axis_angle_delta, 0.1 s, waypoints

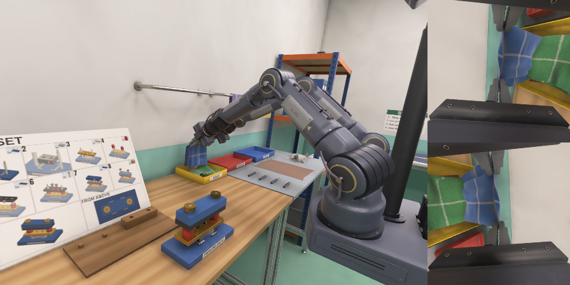R 759 -84 170, 77 9 -64, 64 0 77, 3. L 759 31 168, 77 -8 -64, -64 0 -77, 3. Base. Camera 45 832 406, 58 -79 -20, -79 -60 9

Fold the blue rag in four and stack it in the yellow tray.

right position: 3.1 -0.1 -1.0; rotation: -0.13 -0.98 -0.12 2.4; gripper: 0.0
left position: 3.0 0.3 -1.0; rotation: 0.00 -1.00 0.02 4.5; gripper: 0.2
base: 0.0 0.0 0.0
